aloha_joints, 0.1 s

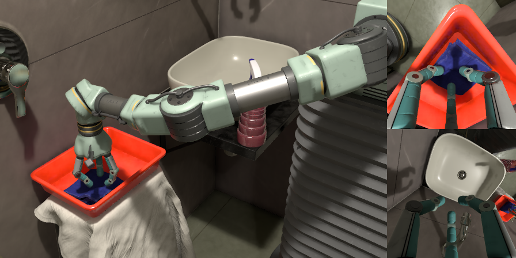R joints 123 19 -108 50 -111 133 70, 591 -198 1166, 0 0 -100, 0 100 0, 30, tips 0 -23 147, 20 12 147, -20 12 147. L joints 66 46 -66 47 105 -100 -77, 571 498 750, 0 0 -100, 28 96 0, 36, tips 0 26 147, 22 -13 147, -22 -13 147. Torso joints 306. Camera -185 1056 1482, 52 -66 -54, -79 -61 -1
[1.150, 0.808, -1.152, 0.828, 1.829, -1.750, -1.337, 0.25, 0.000, 0.026, 0.147, 0.022, -0.013, 0.147, -0.022, -0.013, 0.147, 2.152, 0.327, -1.887, 0.864, -1.940, 2.329, 1.229, 0.21, 0.000, -0.023, 0.147, 0.020, 0.012, 0.147, -0.020, 0.012, 0.147, 0.306]

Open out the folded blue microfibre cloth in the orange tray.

[1.164, 0.804, -1.182, 0.813, 1.843, -1.736, -1.513, 0.25, 0.000, 0.025, 0.146, 0.022, -0.013, 0.147, -0.022, -0.013, 0.147, 2.154, 0.326, -1.888, 0.861, -1.940, 2.331, 1.225, 0.21, 0.000, -0.023, 0.147, 0.020, 0.012, 0.147, -0.020, 0.012, 0.147, 0.305]
